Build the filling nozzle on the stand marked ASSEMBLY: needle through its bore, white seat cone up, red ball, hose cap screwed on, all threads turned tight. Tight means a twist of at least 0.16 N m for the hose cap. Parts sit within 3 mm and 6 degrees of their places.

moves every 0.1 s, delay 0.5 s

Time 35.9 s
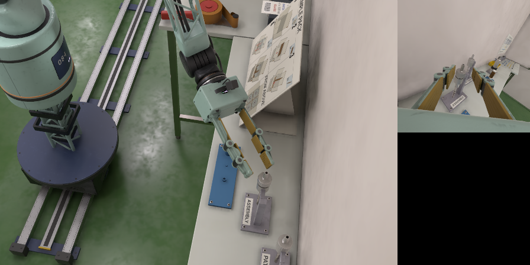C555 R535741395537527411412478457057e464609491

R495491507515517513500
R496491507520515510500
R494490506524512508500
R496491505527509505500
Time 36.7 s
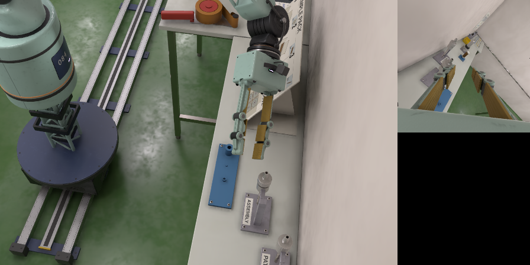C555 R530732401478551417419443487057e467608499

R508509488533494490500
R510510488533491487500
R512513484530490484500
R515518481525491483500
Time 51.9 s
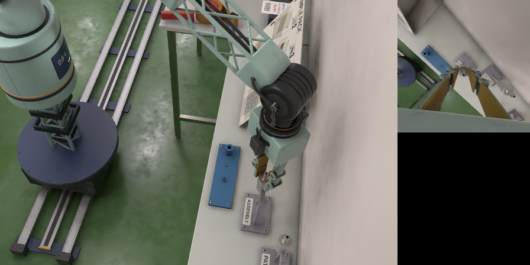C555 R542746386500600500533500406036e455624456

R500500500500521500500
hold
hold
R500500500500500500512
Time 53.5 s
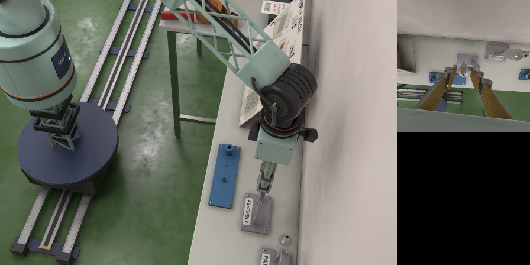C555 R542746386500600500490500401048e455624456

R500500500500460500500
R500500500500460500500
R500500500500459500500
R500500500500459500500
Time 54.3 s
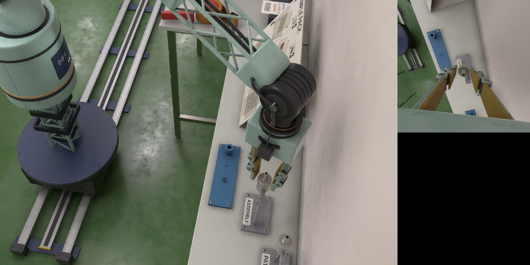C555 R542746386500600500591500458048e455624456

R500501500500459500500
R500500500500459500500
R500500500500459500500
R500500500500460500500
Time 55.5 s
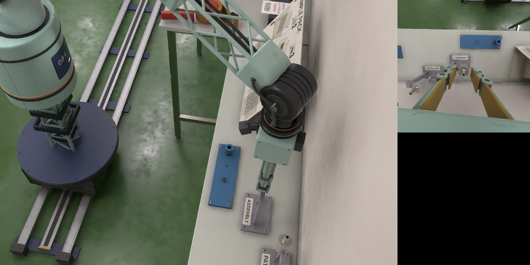C555 R542746386500600500508500600048e455624456

R500500500500459500500
R500500500500459500500
R500500500500459500500
R500500500500459500500
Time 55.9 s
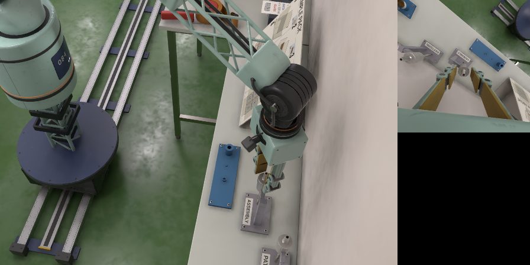C555 R542746386500600500449500586048e455624456

R500500500500460500500
R500500500500460500500
R500500500500459500500
R500500500500459500500
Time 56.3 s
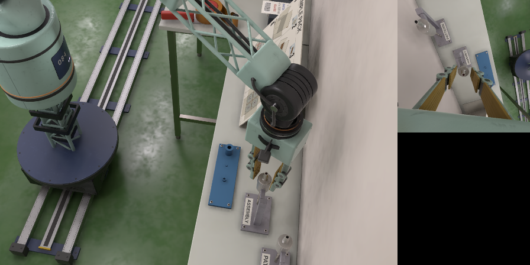C555 R542746386500600500412500547048e455624456

R500500500500460500500
R500500500500461500500
R500500500500475500500
R500500500500491500500
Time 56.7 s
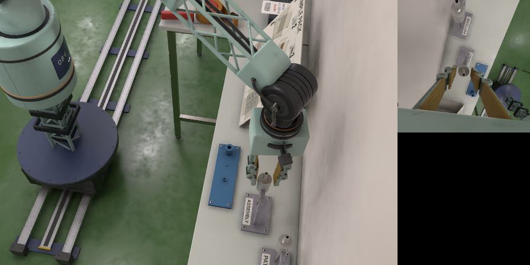C555 R542746386500600500402500480048e455624456

hold
hold
R500500500500500500477
hold
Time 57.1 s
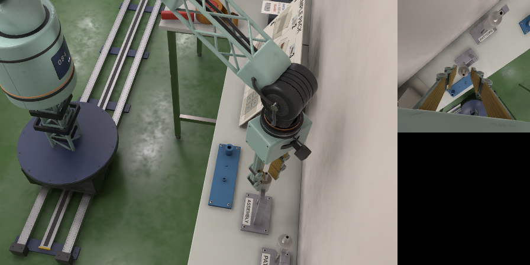C555 R542746386500600500420500439048e455624456

hold
hold
R500500500500502500500
R500500500500516500500
R500500500500532500500
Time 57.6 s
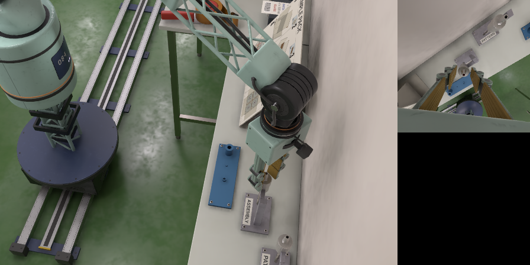C555 R542746386500600500421500438036e455624456

R500500500500540500500
R500500500500541500500
R500500500500541500500
R500500500500540500500
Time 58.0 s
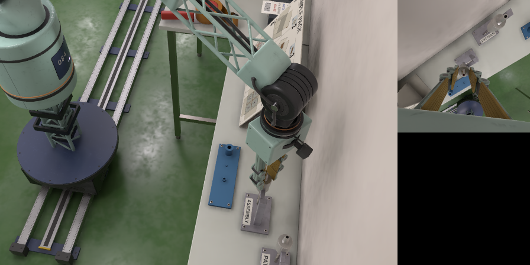C555 R542746386500600500416500446036e455624456

R500500500500540500500
R500500500500541500500
R500500500500541500500
R500500500500541500500
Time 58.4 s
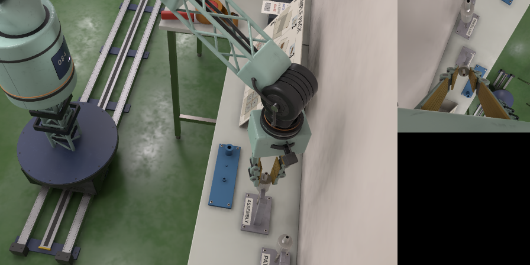C555 R542746386500600500401500512036e455624456

R500500500500541500500
R500500500500541500500
R500500500499541500500
R500500500499541500500
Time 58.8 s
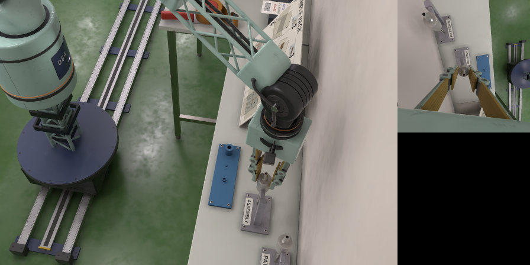C555 R542746386500600500421500561036e455624456

R500500500500541500500
R500500500500541500500
R500500500500540500500
R500500500500540500500
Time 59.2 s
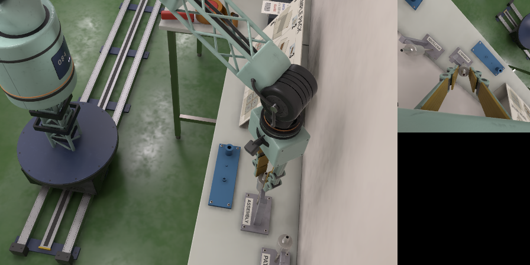C555 R542746386500600500478500598036e455624456

R500500500500541500500
R500500500500541500500
R500500500500541500500
R500500500500541500500
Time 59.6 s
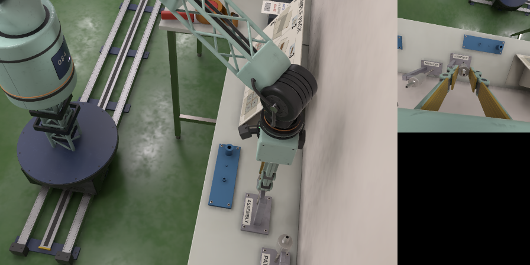C555 R542746386500600500531500595036e455624456

R500500500500541500500
R500500500500541500500
R500500500500541500500
R500500500500541500500
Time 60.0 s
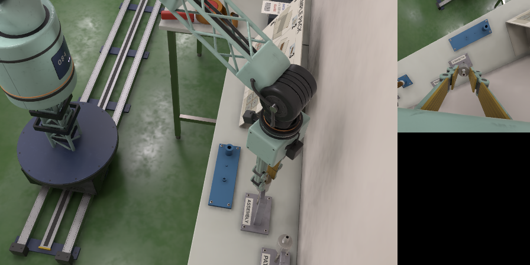C555 R542746386500600500585500553036e455624456

R500500501500541500500
R500500500500541500500
R500500500500540500500
R500500500500540500500
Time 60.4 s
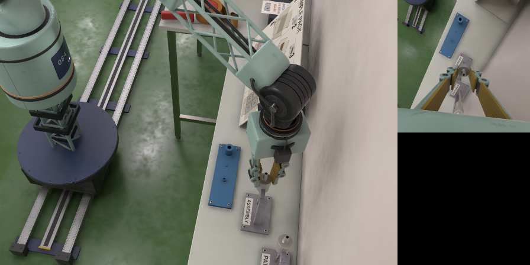C555 R542746386500600500600500502036e455624456

R500500500500541500500
R500500500500541500500
R500500500500541500500
R500500500500541500500
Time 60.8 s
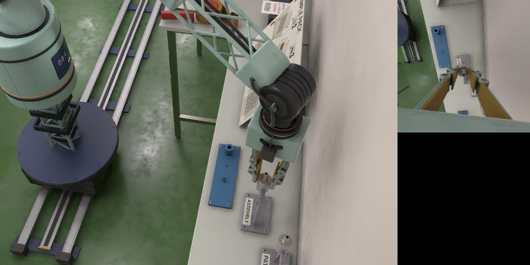C555 R542746386500600500583500444036e455624456

R500500500500541500500
R500500500500541500500
R500500500500541500500
R500500500500537500500
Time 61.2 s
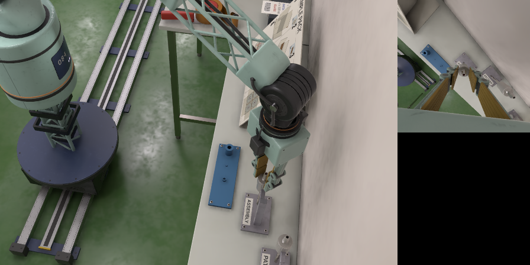C555 R542746386500600500527500404036e455624456

R500500500500522500500
hold
hold
R500500500500500500512
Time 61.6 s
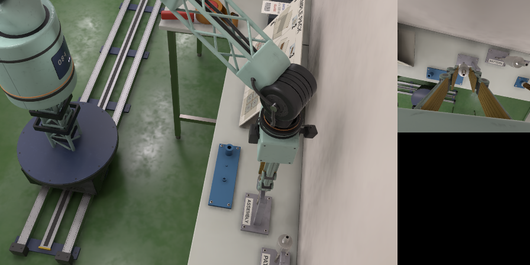C555 R542746386500600500474500404036e455624456

hold
hold
hold
R500500500500499500500
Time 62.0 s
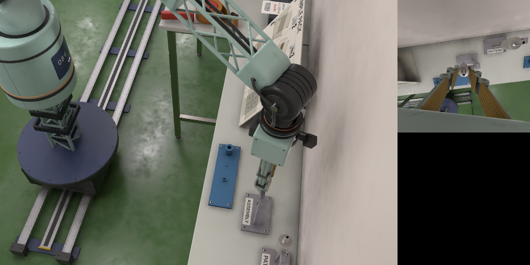C555 R542746386500600500455500410036e455624456

R500500500500489500500
R500500500500473500500
R500500500500463500500
R500500500500460500500
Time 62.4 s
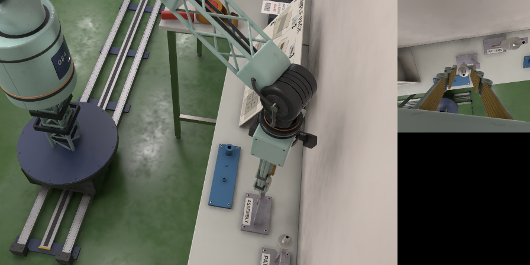C555 R542746386500600500455500411048e455624456

R500500500500459500500
R500499500500459500500
R500499500500460500500
R500500500500460500500
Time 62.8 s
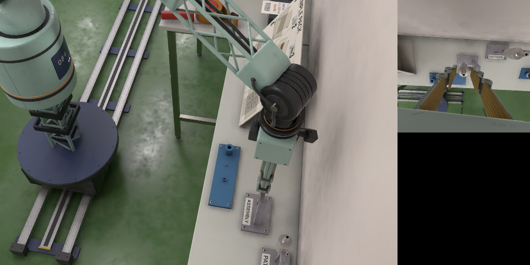C555 R542746386500600500488500401048e455624456

R500501500500460500500
R500500500500460500500
R500499500500460500500
R500500500500460500500
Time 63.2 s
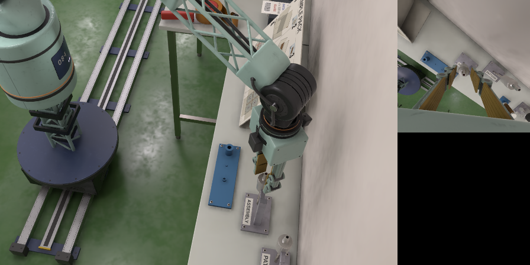C555 R542746386500600500547500412048e455624457

R500500500500460500500
R500500500500460500500
R500500500500465500500
R501500500500480501500
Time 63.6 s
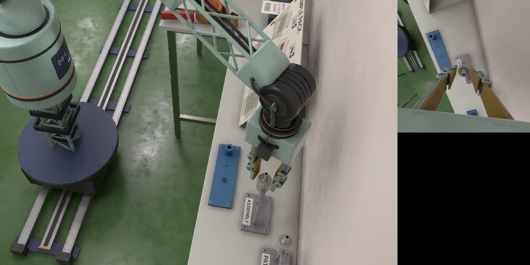C555 R542746386500600500589500454048e455624457

hold
R500500500500500500500
hold
hold
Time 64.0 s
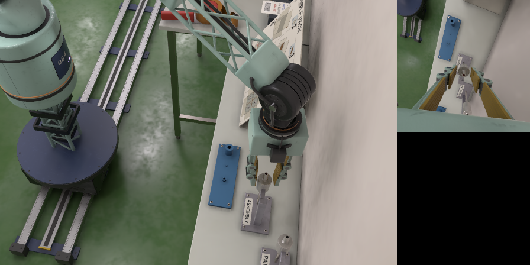C555 R542746386500600500599500515048e454623456

R500500500500500500477
R500500500
hold
hold
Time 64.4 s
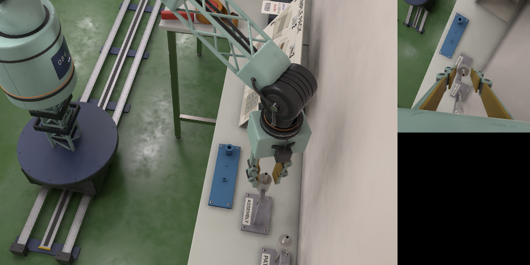C555 R542746386500600500599500516048e455624456

hold
hold
R500500500500505500500
R500500500500520500500
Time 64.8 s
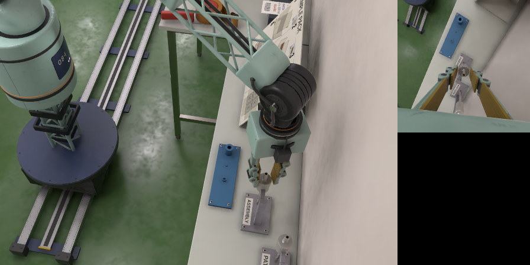C555 R542746386500600500599500516036e455624456

R500500500500534500500
R500500500500540500500
R500500500500541500500
R500500500500540500500
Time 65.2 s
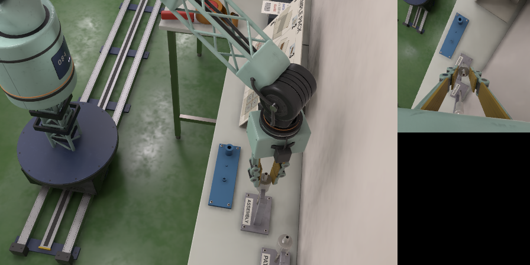C555 R542746386500600500600500510036e455624456

R500500500500540500500
R500500500500540500500
R500500500500538500500
R500500500500535500500
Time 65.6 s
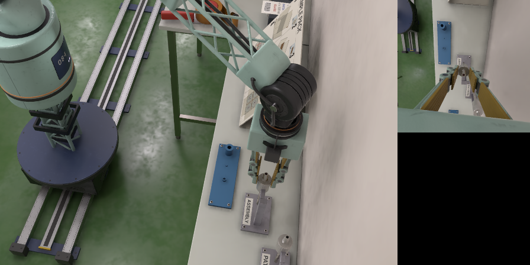C555 R542746386500600500591500459036e455624456

R500500500500531500500
R500500500500527500500
R500500500500524500500
R500500500500521500500
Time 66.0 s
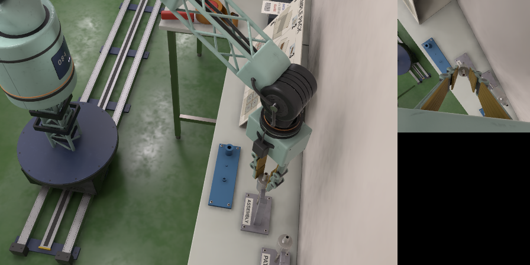C555 R542746386500600500548500412036e455624456

R500500500500519500500
R499500500500514500500
hold
hold
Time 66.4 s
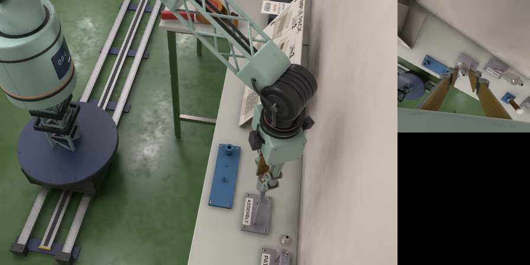C555 R542746386500600500516500401036e455624456

R500500500500501500540
hold
hold
hold
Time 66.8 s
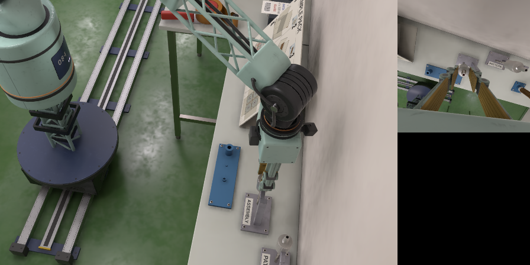C555 R542746386500600500497500400036e455624456

hold
hold
hold
R499496500
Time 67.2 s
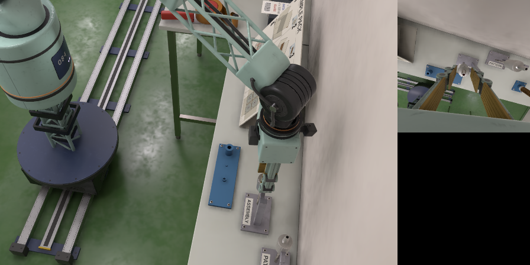C555 R542746386500600500496500400062e455624456

R496489501499500499500
R491480502497500496500
R484472504495500493500
R481467506493500491500
R482467511492500491500
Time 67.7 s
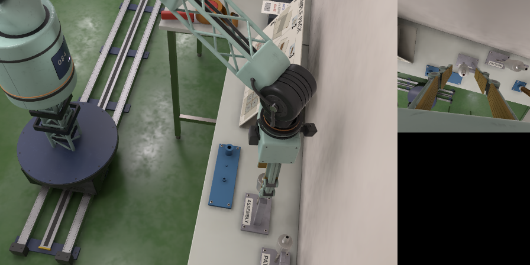C555 R542746386500600500496500400076e455624456

R485468516492500490500
R484470520492500490500
R480470524492500490500
R480474523493500492500
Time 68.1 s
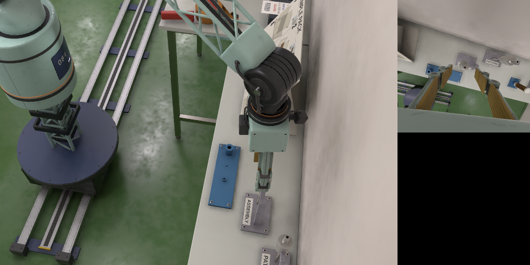C555 R536735387509599493496493400076e444606463

R483482517496500495500
R490491509
R496498503
hold
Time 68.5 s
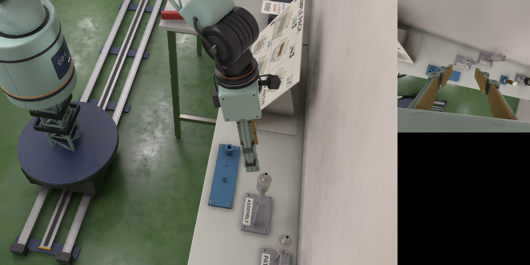C555 R529722396525595480494481402076e428583477

hold
hold
R500500500500500500500
hold
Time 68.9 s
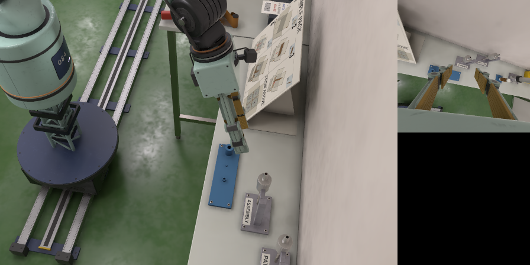C555 R524717401530592476492477403076e421575483

hold
hold
hold
hold
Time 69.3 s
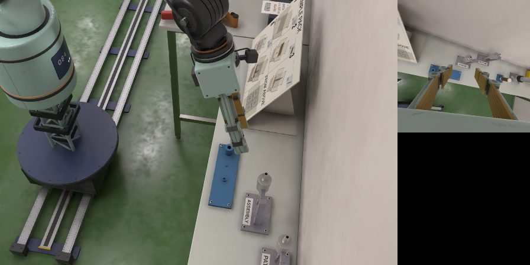C555 R524717401529593476493478403076e421576483

hold
hold
hold
hold
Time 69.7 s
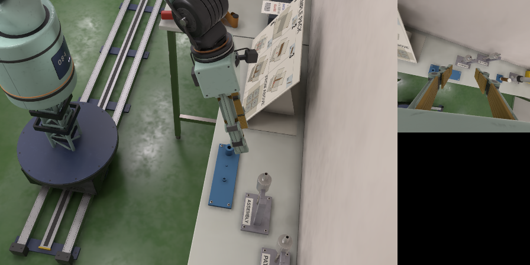C555 R524717401529593476493478403076e421576483

hold
hold
hold
hold
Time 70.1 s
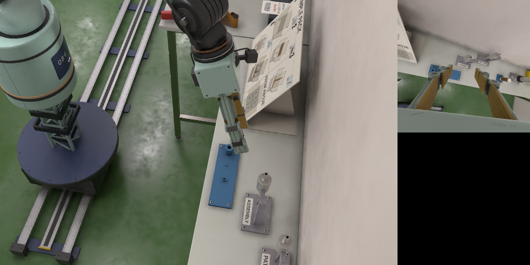C555 R524717401529593476493478403076e421576483

done
